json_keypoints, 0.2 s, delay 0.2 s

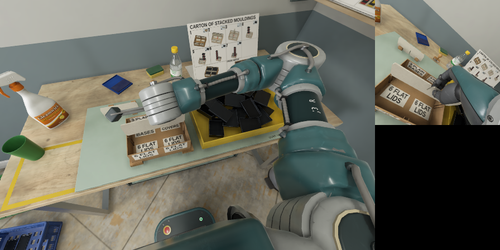R 446 -4 171, 7 1 -100, 100 1 7, 0, tips 15 41 124, 24 53 126, 5 54 125, -10 43 55, -22 42 51. Base. Camera 122 -21 576, 55 -15 -83, -26 -97 0
{"arm": {"points": [438.2, -4.9, 290.6, 436.2, -4.0, 170.2, 456.2, -3.8, 171.5], "thumb": [14.7, 40.7, 124.0], "index": [23.8, 52.8, 125.6], "middle": [5.3, 53.8, 124.7], "ring": [-10.1, 43.2, 55.5], "little": [-21.9, 41.7, 51.1]}, "base": [0.0, 0.0, 0.000]}

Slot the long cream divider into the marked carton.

{"arm": {"points": [446.9, -1.1, 286.5, 441.9, -1.6, 166.2, 461.9, -1.9, 167.0], "thumb": [17.4, 60.0, 115.7], "index": [20.9, 41.0, 120.6], "middle": [5.4, 45.4, 120.6], "ring": [-10.2, 43.5, 55.2], "little": [-21.5, 41.7, 51.2]}, "base": [0.0, -0.1, 0.000]}
